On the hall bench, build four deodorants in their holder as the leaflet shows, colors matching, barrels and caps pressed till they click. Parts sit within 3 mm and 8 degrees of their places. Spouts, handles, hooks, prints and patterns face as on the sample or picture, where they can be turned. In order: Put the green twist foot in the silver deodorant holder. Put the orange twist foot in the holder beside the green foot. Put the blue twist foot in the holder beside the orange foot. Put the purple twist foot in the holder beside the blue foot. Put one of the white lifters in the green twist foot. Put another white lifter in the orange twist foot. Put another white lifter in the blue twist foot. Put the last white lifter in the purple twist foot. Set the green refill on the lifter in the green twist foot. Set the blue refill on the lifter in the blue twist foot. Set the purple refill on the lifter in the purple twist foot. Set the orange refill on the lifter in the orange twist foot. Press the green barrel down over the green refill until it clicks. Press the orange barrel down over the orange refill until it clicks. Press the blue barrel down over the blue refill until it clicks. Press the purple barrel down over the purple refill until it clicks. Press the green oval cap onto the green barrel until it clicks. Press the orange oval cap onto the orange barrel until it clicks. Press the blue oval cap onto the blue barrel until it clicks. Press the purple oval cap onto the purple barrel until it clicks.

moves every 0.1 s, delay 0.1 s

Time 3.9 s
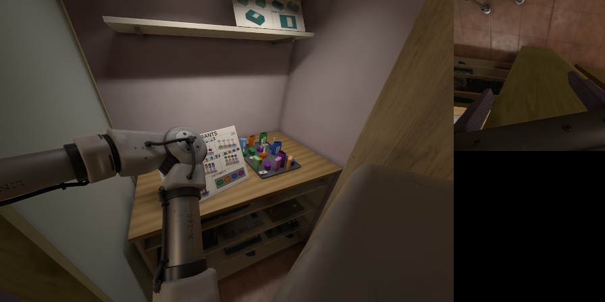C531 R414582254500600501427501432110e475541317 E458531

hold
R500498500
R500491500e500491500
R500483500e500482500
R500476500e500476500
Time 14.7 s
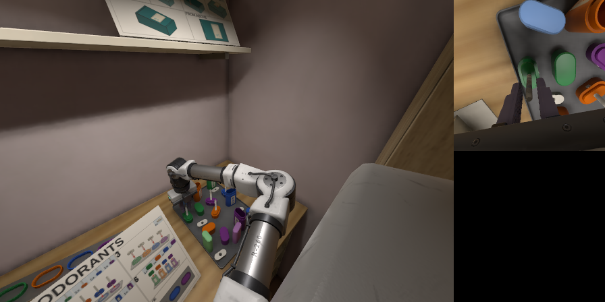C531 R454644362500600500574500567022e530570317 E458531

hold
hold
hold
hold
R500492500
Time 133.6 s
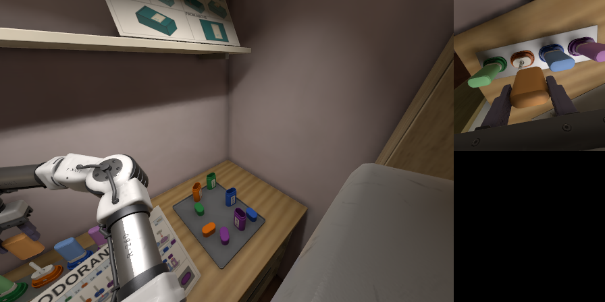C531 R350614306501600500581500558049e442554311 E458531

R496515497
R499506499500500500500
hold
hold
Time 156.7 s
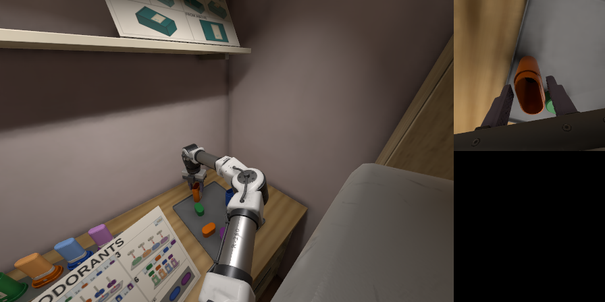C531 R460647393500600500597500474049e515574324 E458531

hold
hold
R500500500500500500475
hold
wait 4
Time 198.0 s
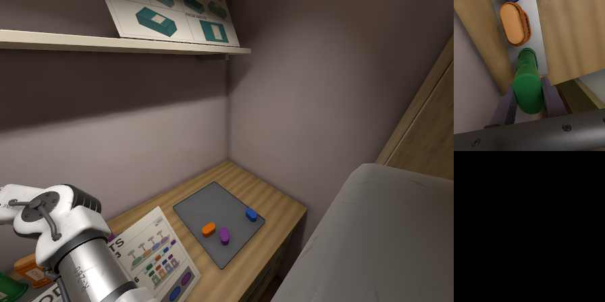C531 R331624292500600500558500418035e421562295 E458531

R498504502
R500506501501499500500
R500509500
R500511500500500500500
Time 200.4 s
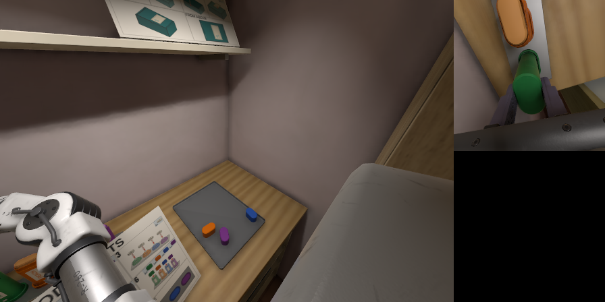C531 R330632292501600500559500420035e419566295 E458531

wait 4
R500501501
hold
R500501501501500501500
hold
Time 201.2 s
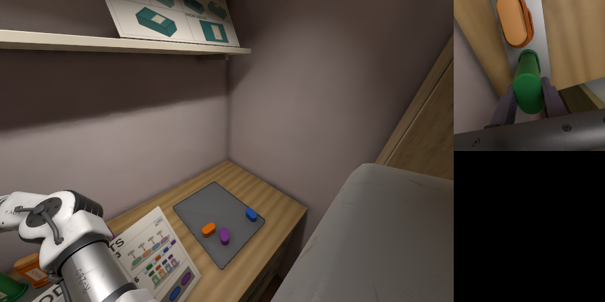C531 R330632293500600500559500420035e420566295 E458531

hold
hold
R499501501501500500515
hold
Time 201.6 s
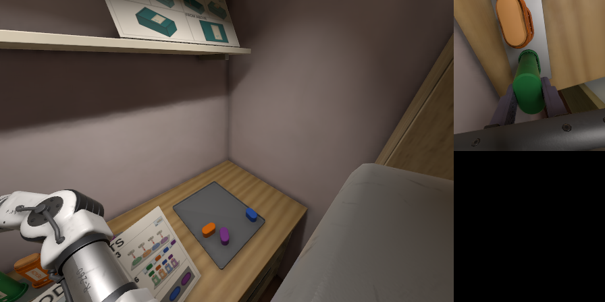C531 R330632293500600500559500420035e420566296 E458531

hold
R500501501
hold
hold
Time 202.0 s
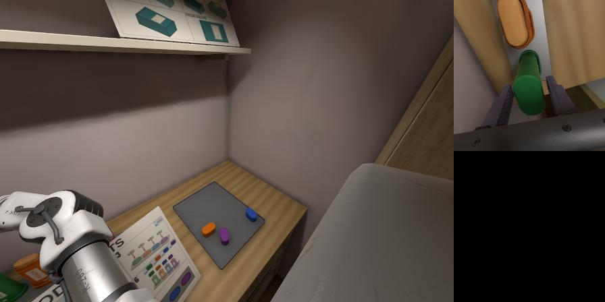C531 R330632293500600500559501419050e420566295 E458531

R500493499
R500480499
R505472504
R515473512
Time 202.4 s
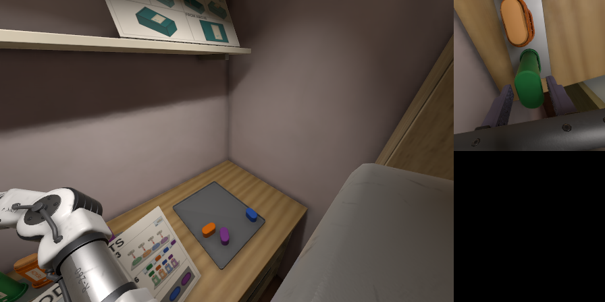C531 R330627293499600501559501420050e420564295 E458531

R528481525
R541490537
R549497544
R552500545
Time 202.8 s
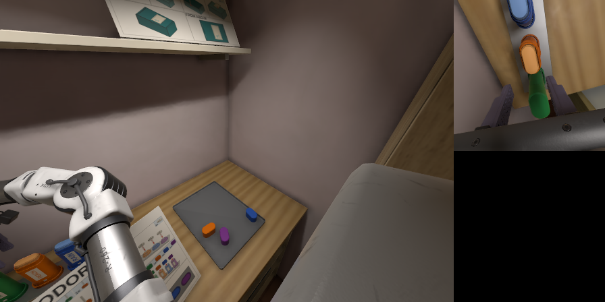C531 R343620304499600501559501420050e431558304 E458531

R554500544
R554500544
R555500543
R556501541
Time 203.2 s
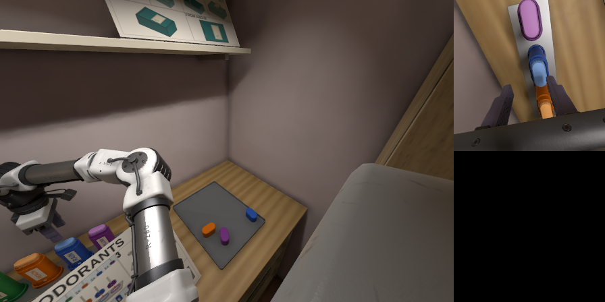C531 R366620323499600501559501420050e453553316 E458531

R557500539
R558500538
R560500536e554507510
R561501534e555514509
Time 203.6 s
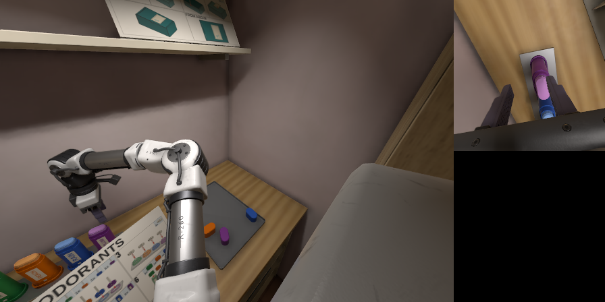C531 R390620339499600501559501420050e475551322 E458531

R562501531e555509503
R563500528
R565500524
R566500521
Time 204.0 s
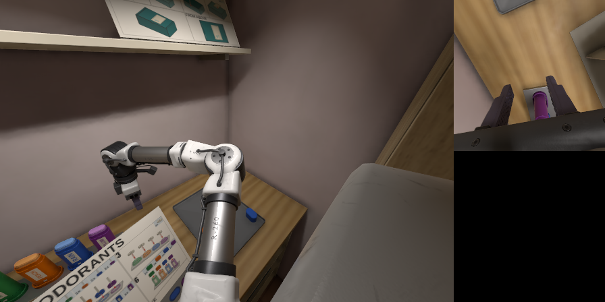C531 R416621351499600501559501420050e499555323 E458531

R567501515
R568500509
R569500501
R569500494
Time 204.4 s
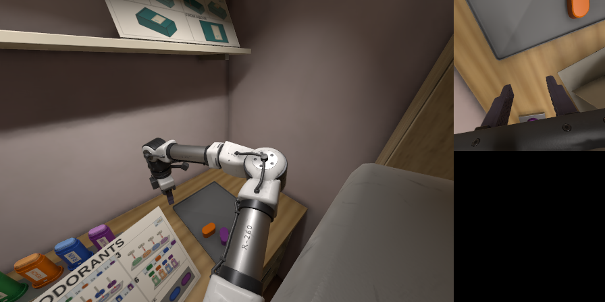C531 R444621357499600501559501420050e522553317 E458531

R567501485e553500465
R564502477e552501460
R554508475e543503463
R540516480
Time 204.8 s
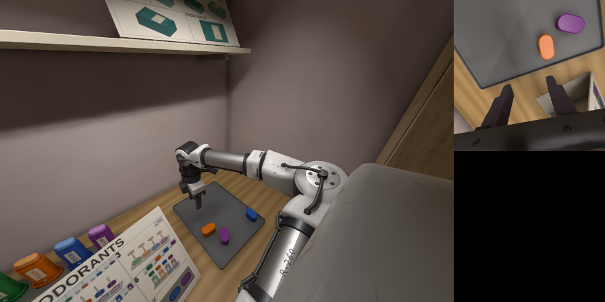C531 R471621349499600501559502420050e544553302 E458531

R524531488
R510547495
R502552499
R500545500
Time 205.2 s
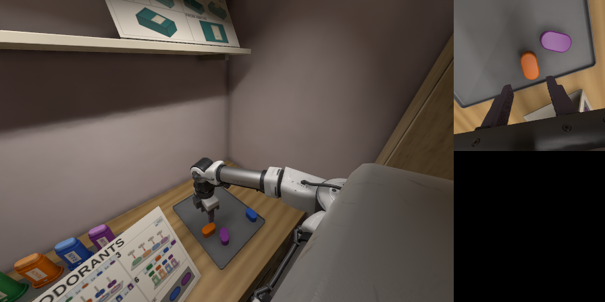C531 R480636345499600501559501420050e554558295 E458531

R500529500
R500513500
hold
hold
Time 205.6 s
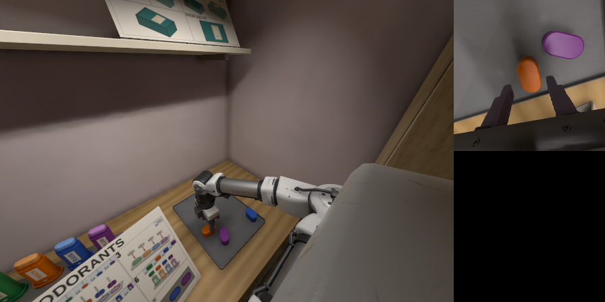C531 R480646345499600501559501420050e553564297 E458531

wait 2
R500508501500499499500
R501517501
R501524501
R501525500
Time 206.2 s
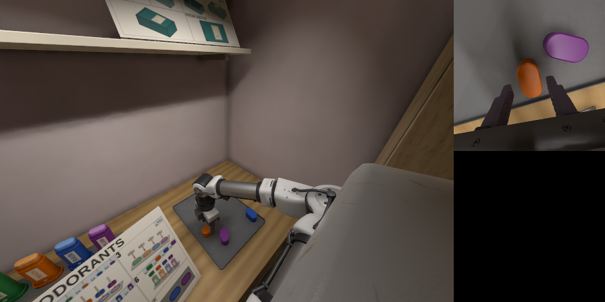C531 R480651345500600501560501420050e553565298 E458531

R500521500
R500515500
R500508500499500499500
hold
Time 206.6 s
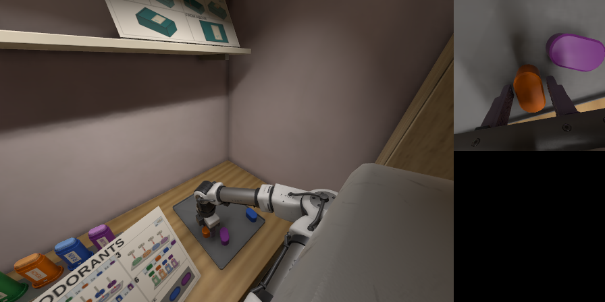C531 R480659345500600500560500420050e552570300 E458531

R500500500500500500500
hold
R500499500500500500475
R500500500500500500500
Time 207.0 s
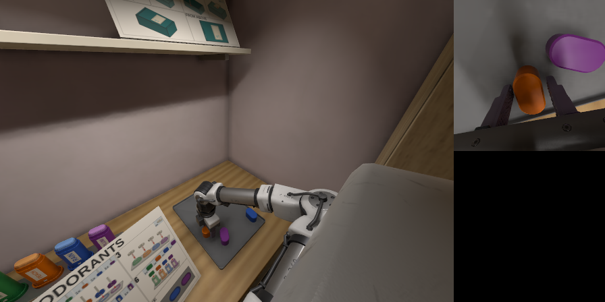C531 R480659345500600500560500420050e552570300 E458531

hold
hold
hold
hold
R500497500
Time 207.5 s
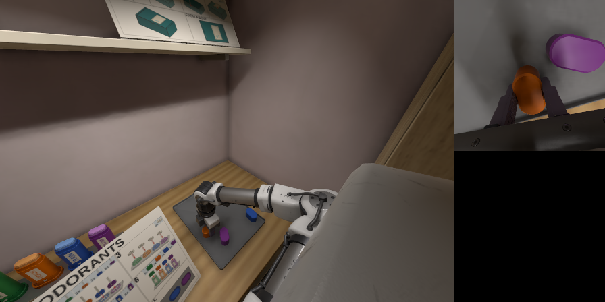C531 R480659345500600500560500420035e552570300 E458531

R499486500
R499471500e502487495
R498453501e503480492
R496440502e499472492
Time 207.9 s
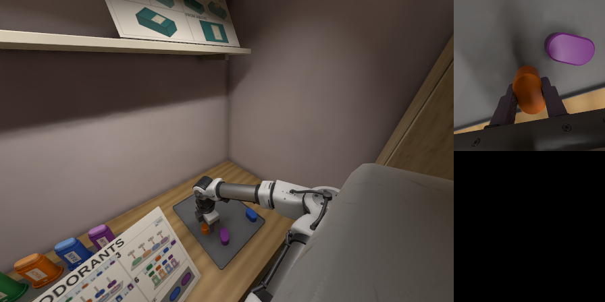C531 R480651345500600500560500420035e552568299 E458531

R490436506
R482442510
R471460515
R462479520
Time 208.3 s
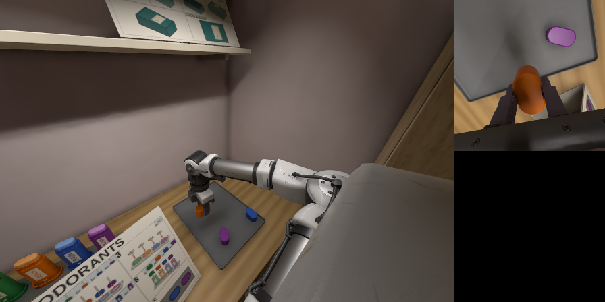C531 R475626348501600500560500420035e550556298 E458531

R450493522500501500500
R440499521
R433501513
R431500505
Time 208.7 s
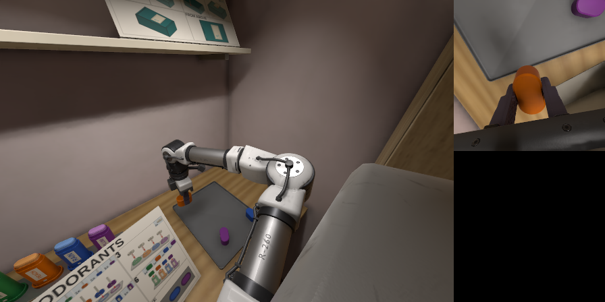C531 R453623357501600500559499420035e533554311 E458531

R431500496
R432500488
R434501481500501501500
R435500477e451504511
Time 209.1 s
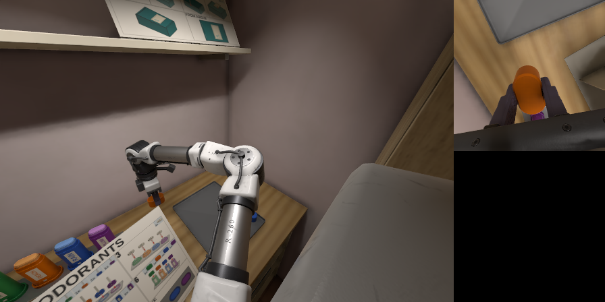C531 R425623354501600500559499419035e510555321 E458531

R437500473e449504508
R438500469e448502504
R440501466e448503501
R441500464
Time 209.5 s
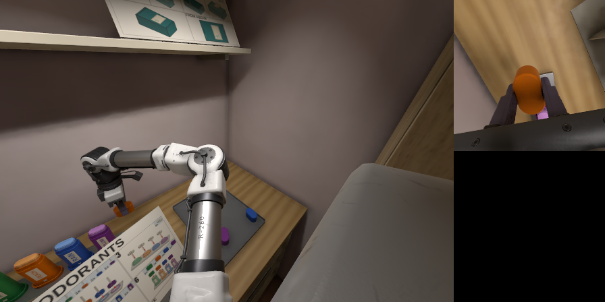C531 R398623343501600500559499419035e488556324 E458531

R443501462
R444500460500501500500
R445500458
R445501457
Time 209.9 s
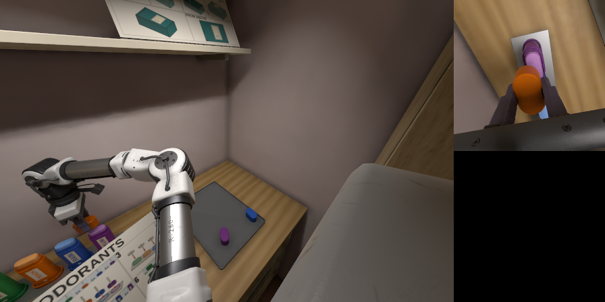C531 R375623327501600500558499418035e466557322 E458531

R447502457
R450502458
R460502465
R471502475
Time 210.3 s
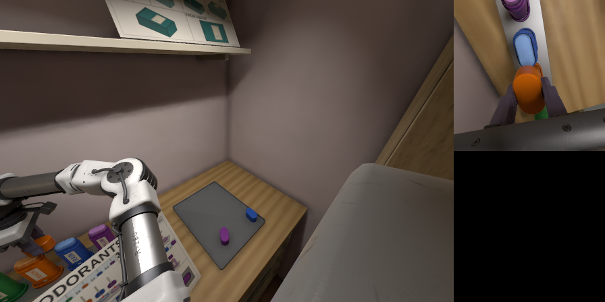C531 R353624309501600500558499418035e444559314 E458531

R485501488
R495500496500500501500
hold
hold
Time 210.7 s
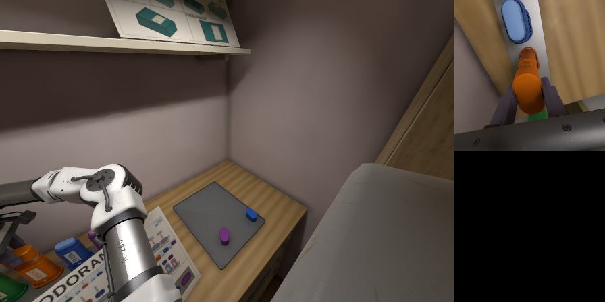C531 R347625304500600500558500418035e437560309 E458531

R501503500500499500500
R501506500500498500500
R500509500500498500500
R500511500
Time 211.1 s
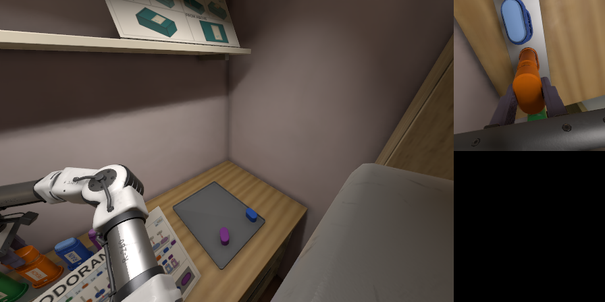C531 R348626304500600500559500419035e437561310 E458531

R500512500
R500511500
R500510500
R500510500
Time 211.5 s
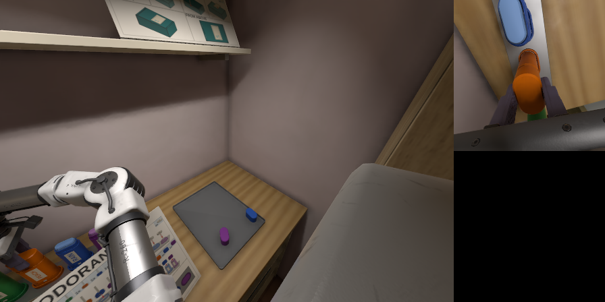C531 R348631304500600500560500420035e437563310 E458531

R500510500
R500513500
R500518500
R500522500
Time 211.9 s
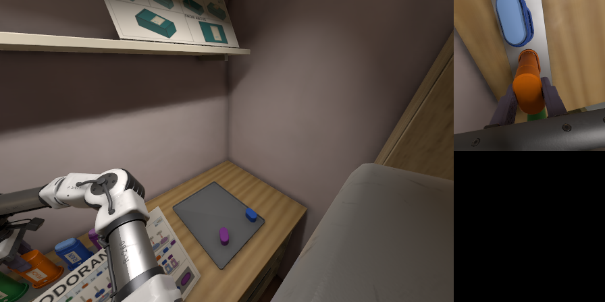C531 R347632305500600500560500420035e436564311 E458531

R500525500
R500528500
hold
hold
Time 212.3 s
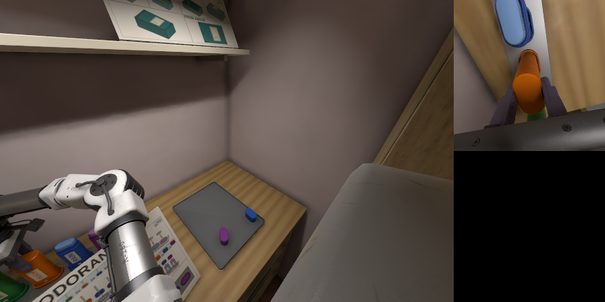C531 R346633305500600501559501420035e435565311 E458531

R500515501
R500504501
R500502500
hold
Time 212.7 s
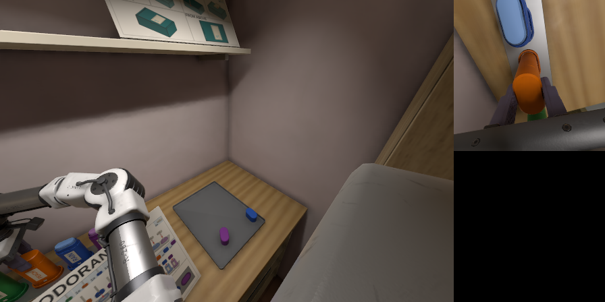C531 R348632305500600500560500420035e437564310 E458531

hold
R500502500500500500515
hold
hold
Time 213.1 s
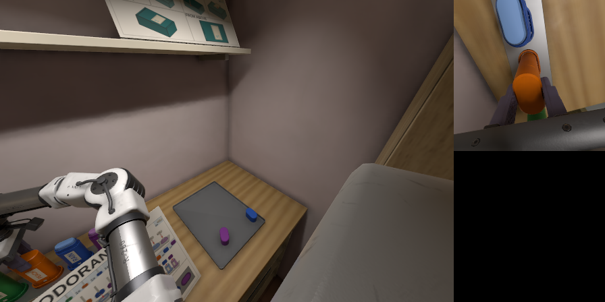C531 R348632304500600501560500420036e437564310 E458531

hold
hold
hold
R500493500
R500482500
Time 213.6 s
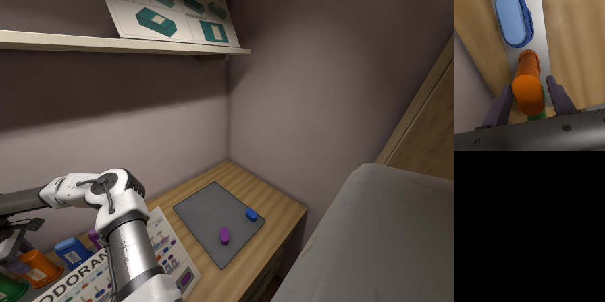C531 R348633304500600500560500420050e437564310 E458531

R507476507500499500500
R519479518500496500500
R532486530500494500500
R543493539500491500500
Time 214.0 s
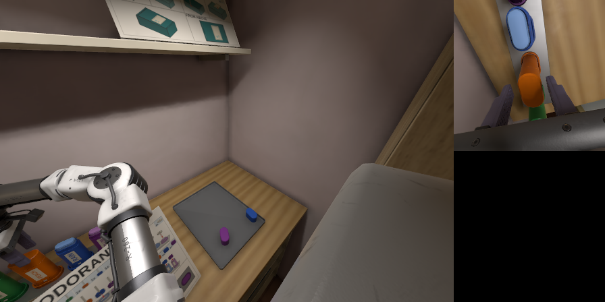C531 R351625308500600501561500421050e441560312 E458531

R549498543500489500500e549500523
R552500543500488500500
R553501541499487499500
R554500539500486499500
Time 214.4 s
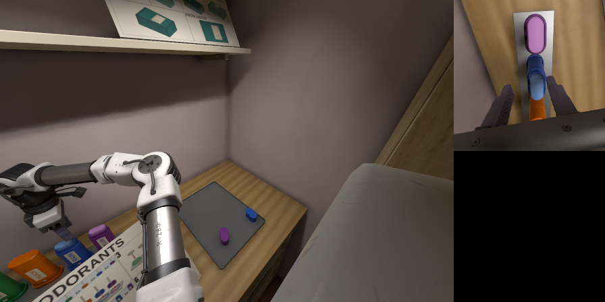C531 R370623324500600501572501431050e460558321 E458531

R555500537500485499500
R557500536500484500500
R558500534500483500500
R559500532500483499500
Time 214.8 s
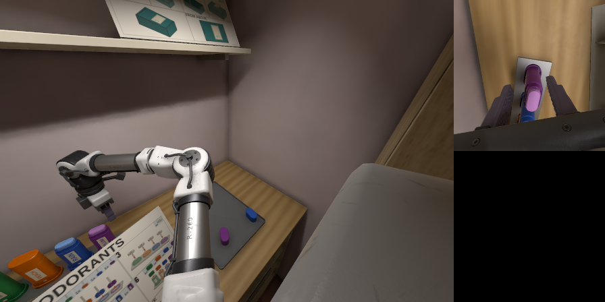C531 R393623340500600500586500448050e482558325 E458531

R560500529500482499500
R561500527500482499500
R562501525500482500500
R563501523500482500500
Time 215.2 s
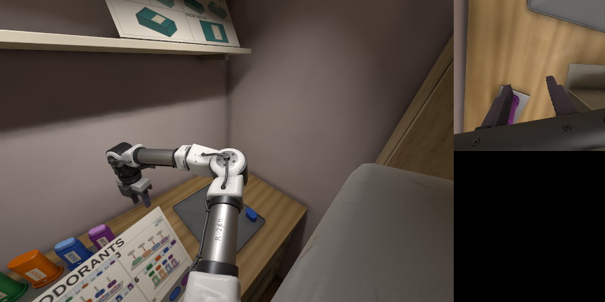C531 R419622352500600500596500472050e504558324 E458531

R564500521500481500500e548506486
R564499518500481499500e546508484
R565500515500482499500
R565501513500482499500
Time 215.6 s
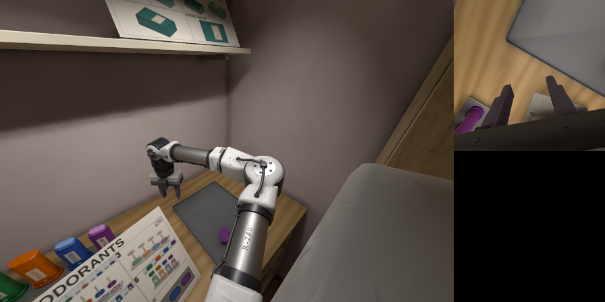C531 R445622361500600500600500498050e524561318 E458531

R566500511500482500500
R567500508500483500500
R567500505500484499500
R567500503500484499500
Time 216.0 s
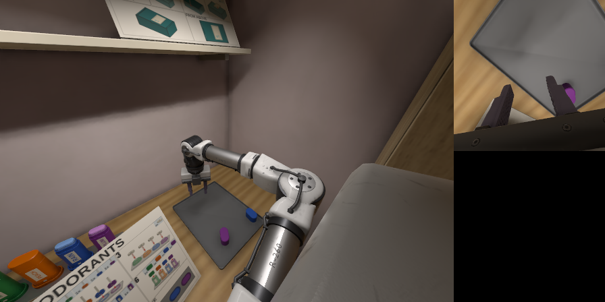C531 R473623366500600500597500523050e542563308 E458531

R566500502500485499500
R567500500500486500500
R567500497500487500500
R567501495500488500500
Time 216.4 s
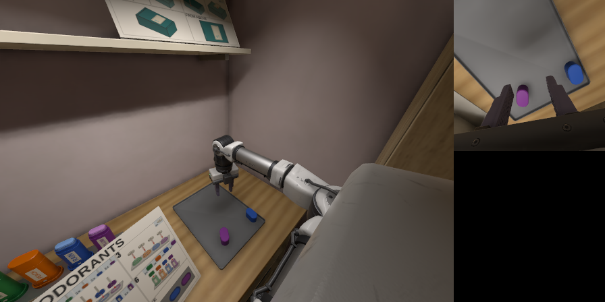C531 R500623366500600500590500544050e556565295 E458531

R560505495500490499500
R548513496500492499500
R531526497500495499500
R515541498
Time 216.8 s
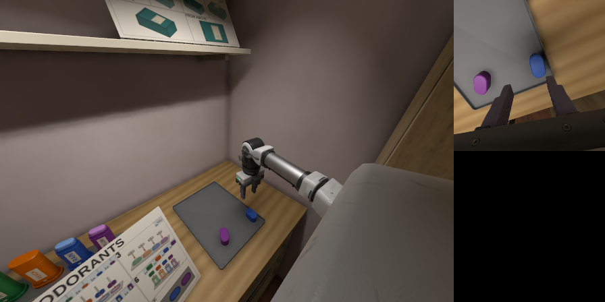C531 R525625364500600500582500557050e564568284 E458531

R503546500500499500500
R500540500
R499526500
R500512500
